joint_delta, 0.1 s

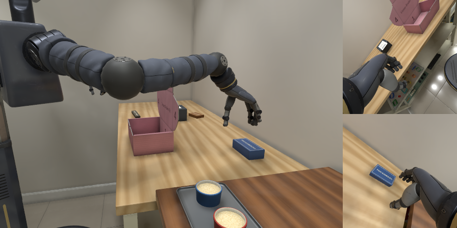R joints 25 77 -19 85 59 -63 32, 528 -607 146, 0 1 -100, 87 -49 0, 81, tips 15 -1 125, 21 95 125, 4 94 126, -12 95 122, -28 96 106. L joints 121 77 -127 133 92 -44 -2, 395 214 171, 0 0 -100, -57 82 0, 40, tips 15 -20 124, 21 -74 125, 4 -74 125, -12 -74 122, -27 -77 109. Torso joints 720. Base. Camera -134 -977 357, 66 71 -25, 73 -68 0

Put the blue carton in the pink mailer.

R629379461400406458452500t500501500i500500500m500499500r500500500l500500500 L499500500500500500499501t500500500i500501500m500500500l500500500
